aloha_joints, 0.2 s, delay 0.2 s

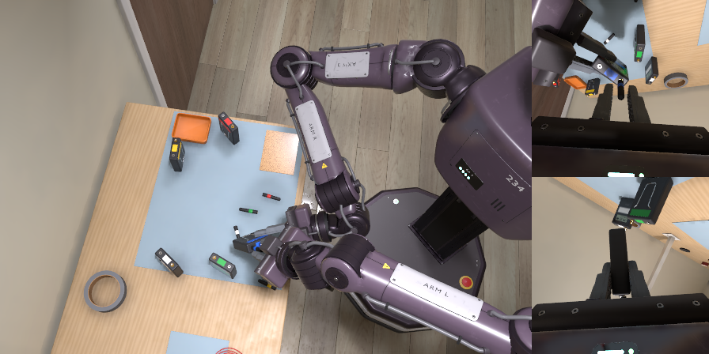R joints 61 49 -89 123 -32 -103 104, 521 -206 183, 83 -45 -32, 28 84 -47, 22. L joints 113 4 -111 80 -39 20 -71, 544 -172 257, 16 -52 -84, 94 33 -2, 20. Torso joints 721. Camera 686 40 1302, -22 -30 -93, -81 58 0
[1.968, 0.070, -1.945, 1.400, -0.676, 0.342, -1.234, 0.18, 1.071, 0.857, -1.553, 2.141, -0.560, -1.790, 1.823, 0.20, 0.721]

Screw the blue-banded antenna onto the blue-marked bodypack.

[1.821, 0.101, -1.732, 1.361, -0.888, 0.231, -0.478, 0.18, 1.072, 0.857, -1.552, 2.143, -0.560, -1.793, 1.822, 0.00, 0.721]
